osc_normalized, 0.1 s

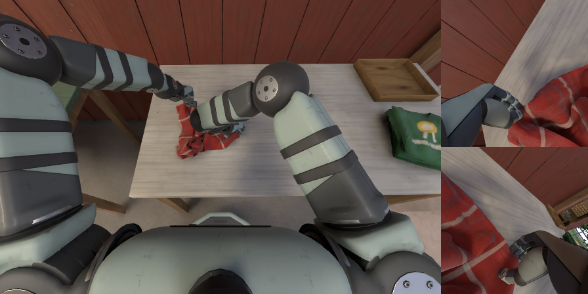R 500 -47 815, 0 0 -100, 65 -76 0, 36, tips 12 15 105, 18 64 105, 3 64 105, -10 64 102. L 591 128 888, 0 0 -100, -97 25 0, 0, tips 13 -37 103, 18 -48 105, 3 -47 104, -10 -43 103. Base. Head 0 62. Camera 120 1 1412, 47 0 -88, 0 -100 0

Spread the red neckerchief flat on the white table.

[0.000, 0.000, -0.004, 0.000, 0.000, 0.000, 0.10, 0.000, 0.000, 0.000, 0.000, 0.000, 0.000, 0.000, 0.000, 0.000, 0.000, 0.000, 0.000, 0.000, 0.000, 0.000, 0.000, 0.000, 0.000, 1.00, 0.000, 0.000, 0.000, 0.000, 0.000, 0.000, 0.000, 0.000, 0.000, 0.000, 0.000, 0.000, 0.000, 0.000, 0.000, 0.000, 0.000]
